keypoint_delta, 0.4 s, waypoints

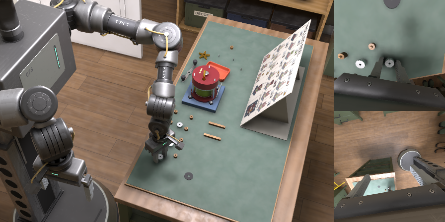R -232 960 569, 0 100 0, -96 0 27, 110. L -4 1392 973, 0 100 -1, -74 -1 -67, 33. Base. Camera 1418, 1 76 65, 100 -2 0

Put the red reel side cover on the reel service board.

R500500500 L516433528496501506504501495 B500500500
